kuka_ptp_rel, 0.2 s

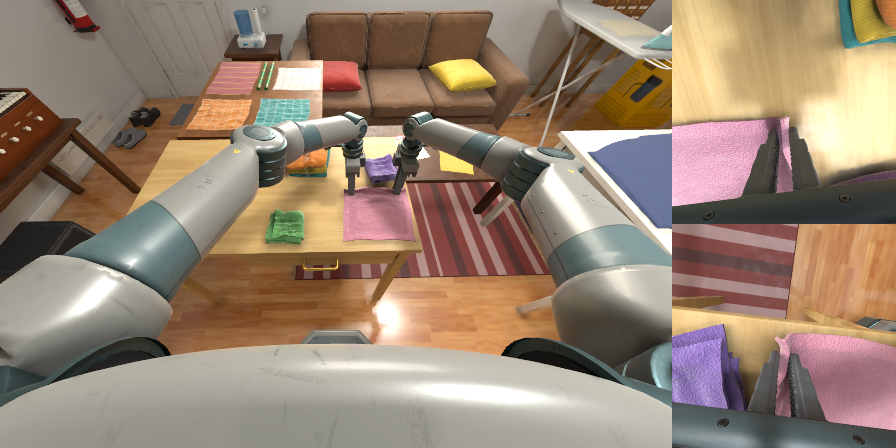R joints 70 27 -86 62 82 -81 -56, 708 -236 775, -10 4 -99, -99 -1 10, 14. L joints 76 -7 -103 36 96 -74 -47, 706 -60 774, -10 -3 -99, 100 0 -10, 14. Torso joints 732. Base. Head 0 57. Camera 126 -2 1443, 54 0 -84, 0 -100 0

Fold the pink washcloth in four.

R: PTP_REL {A1 -0.05, A2 0.41, A3 0.03, A4 0.87, A5 -0.08, A6 0.01, A7 0.43}
R: GRIP(6.6)
L: PTP_REL {A1 0.12, A2 0.45, A3 -0.07, A4 1.21, A5 -0.21, A6 0.10, A7 0.64}
L: GRIP(7.2)
